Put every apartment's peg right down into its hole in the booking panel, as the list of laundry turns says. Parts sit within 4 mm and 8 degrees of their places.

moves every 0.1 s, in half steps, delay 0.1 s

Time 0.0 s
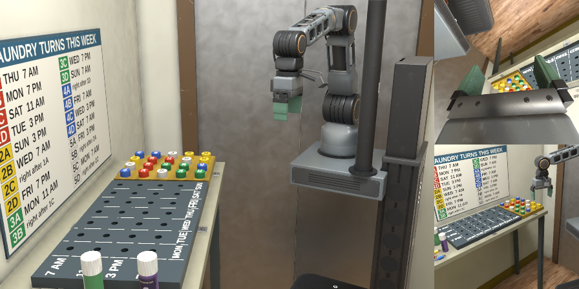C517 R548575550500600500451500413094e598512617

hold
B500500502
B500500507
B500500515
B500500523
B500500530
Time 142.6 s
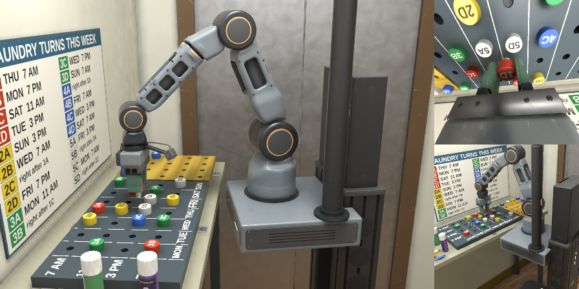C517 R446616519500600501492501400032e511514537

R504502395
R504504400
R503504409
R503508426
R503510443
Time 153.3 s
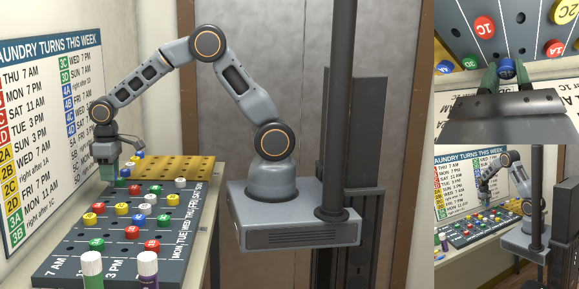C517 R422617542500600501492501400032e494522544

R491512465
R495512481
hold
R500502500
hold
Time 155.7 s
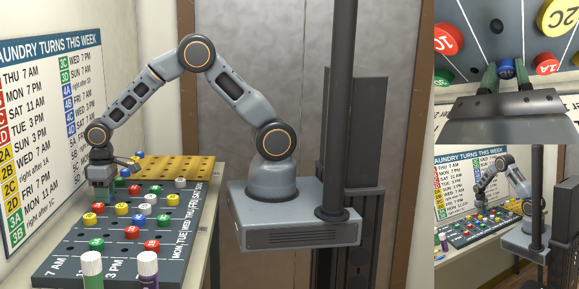C517 R420630535500600500492500400032e486528540

R500502500
hold
hold
hold
hold
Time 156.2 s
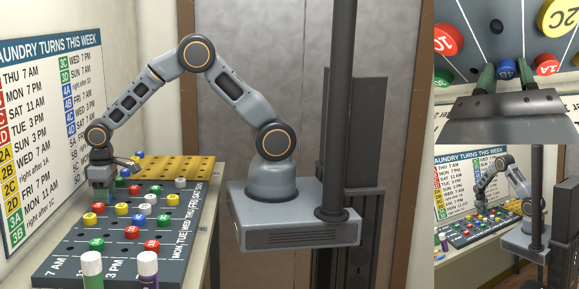C517 R420631535500600500492500400045e486529540

R500496500
R500486500
R500474500
R501464502
R501460508
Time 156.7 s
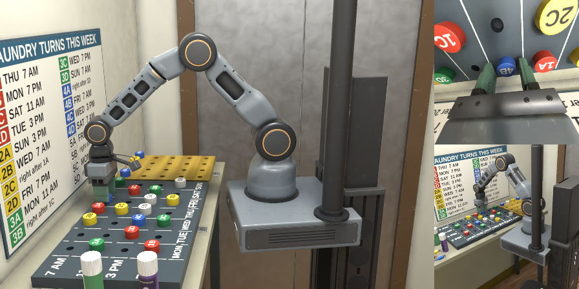C517 R420628535500600500492500400045e488527540

R502466527
R501476547
R503488568
R504498582
R507500590
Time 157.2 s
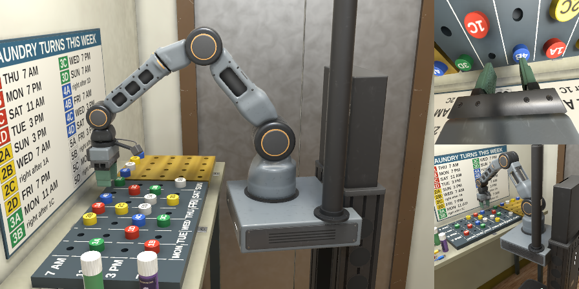C517 R421620545500600500492500400045e492524544

R505500590
R504500588
R506502588
R507504583
R504506578
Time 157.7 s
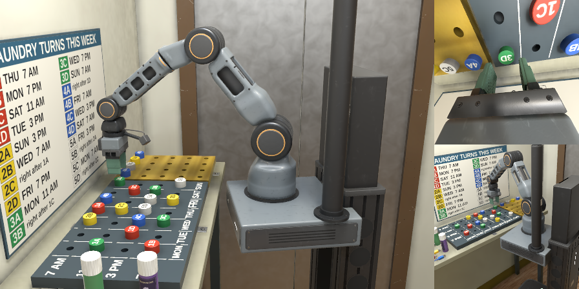C517 R422620569500600500492500400045e492525554

R503508563
R504510548
R502510532
R501510519
hold
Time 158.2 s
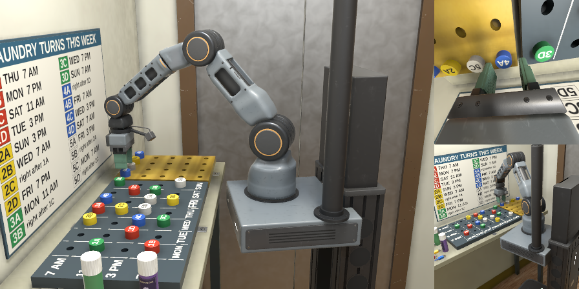C517 R423623585500600500492500400045e491527561

hold
hold
hold
hold
R500512500
R498524501
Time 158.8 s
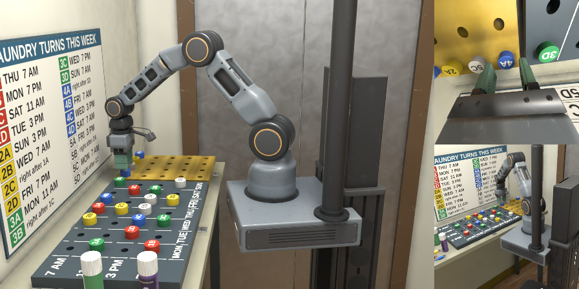C517 R423623586500600500492500400045e490527561

R498530501
R500528500500500500478
R502522499
R500512500
hold
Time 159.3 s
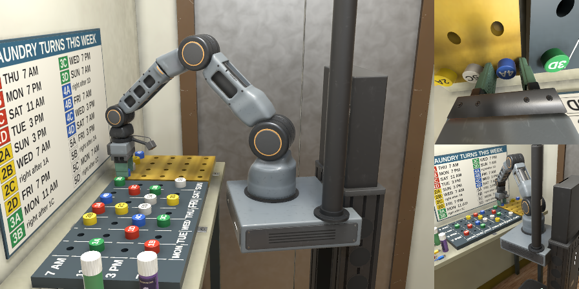C517 R423630586500600500492500400045e488530562

hold
R500500500500500500463
hold
hold
R500492500
R500482500
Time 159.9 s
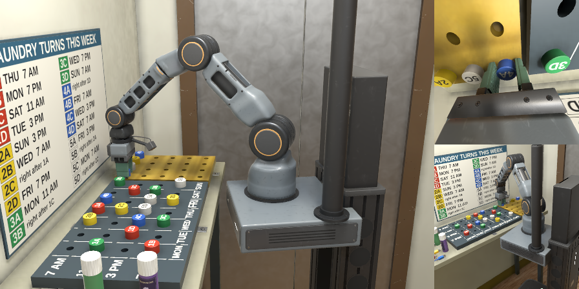C517 R423631586500600500492500400032e487530562

R500470500
R501462497
R503458490
R507458480
R515466462
